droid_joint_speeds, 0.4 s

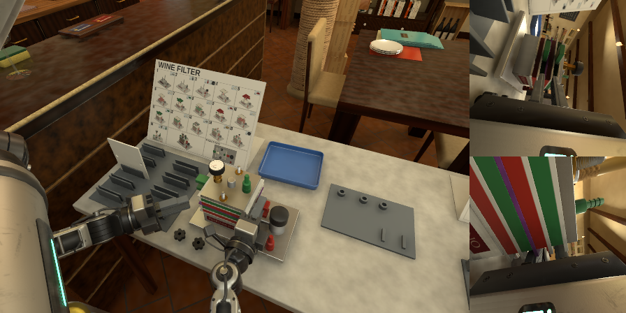R joints 12 3 -56 82 -85 -24 8, 474 117 96, 86 51 0, 0 -1 100, 21. L joints -47 6 10 118 -38 27 136, 314 240 94, 97 -23 0, 0 0 100, 14. Torso joints 472. Base. Camera 192 -179 662, 40 59 -70, 82 -57 -1

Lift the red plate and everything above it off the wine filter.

[0.00, 0.00, 0.00, 0.00, 0.01, 0.00, 0.00, 1.00, 0.00, 0.00, 0.00, 0.00, 0.00, 0.00, 0.00, 0.87, 0.000, 0.000, 0.000, 0.000]
